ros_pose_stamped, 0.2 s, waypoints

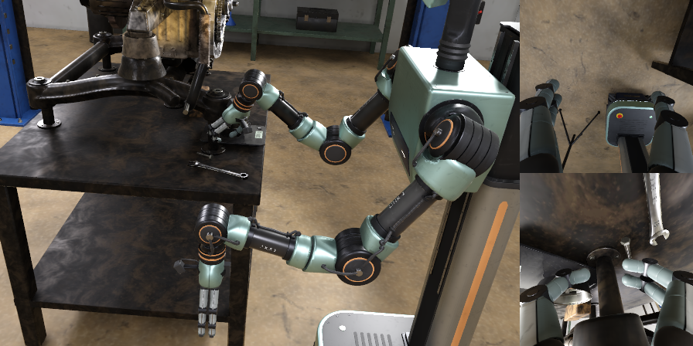R 584 -349 807, 37 -27 -89, 74 67 11, 41, tips 0 -30 130, 12 28 130, -12 28 130. L 544 238 652, 0 0 -100, 0 -100 0, 126, tips 0 75 145, 12 -74 147, -12 -74 147. Camera 441 1117 1517, 1 -87 -49, -100 -5 6
right_pose: {position: {x: 0.5836, y: -0.3485, z: 0.8068}, orientation: {x: 0.404, y: 0.884, z: -0.045, w: 0.232}}
right_gripper: {position: 0.0407}
right_thumb: {thumb_x: 0.0000, thumb_y: -0.0297, thumb_z: 0.1296}
right_index: {index_x: 0.0115, index_y: 0.0281, index_z: 0.1304}
right_middle: {middle_x: -0.0115, middle_y: 0.0280, middle_z: 0.1305}
left_pose: {position: {x: 0.5442, y: 0.2378, z: 0.6519}, orientation: {x: -1.000, y: 0.000, z: 0.001, w: 0.001}}
left_gripper: {position: 0.1261}
left_thumb: {thumb_x: 0.0000, thumb_y: 0.0752, thumb_z: 0.1454}
left_index: {index_x: 0.0115, index_y: -0.0741, index_z: 0.1465}
left_middle: {middle_x: -0.0115, middle_y: -0.0741, middle_z: 0.1465}

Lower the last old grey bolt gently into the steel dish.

right_pose: {position: {x: 0.6024, y: -0.3337, z: 0.8056}, orientation: {x: 0.481, y: 0.846, z: -0.044, w: 0.227}}
right_thumb: {thumb_x: 0.0000, thumb_y: -0.0293, thumb_z: 0.1299}
right_index: {index_x: 0.0115, index_y: 0.0287, index_z: 0.1303}
right_middle: {middle_x: -0.0115, middle_y: 0.0281, middle_z: 0.1304}
left_pose: {position: {x: 0.5442, y: 0.2376, z: 0.6519}, orientation: {x: -1.000, y: 0.000, z: 0.001, w: 0.001}}
